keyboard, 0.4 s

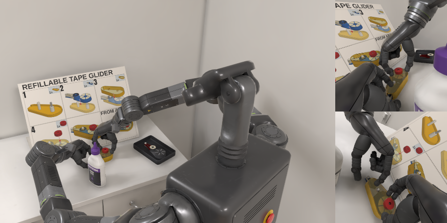R -196 856 1141, 1 100 1, -96 0 29, 35, tips 15 22 124, 23 71 126, 6 72 125, -9 40 64, -21 39 57. L -244 865 1078, 55 81 19, -8 28 -96, 19, tips 15 -23 124, 15 -70 125, 6 -44 74, -10 -40 66, -21 -39 60. Camera 894, 2 51 86, 100 -5 0

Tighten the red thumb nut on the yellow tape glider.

R> q6 x13 thumb 0 6 0 index 0 -7 0 middle 0 -7 0 little 0 0 1 L> x1
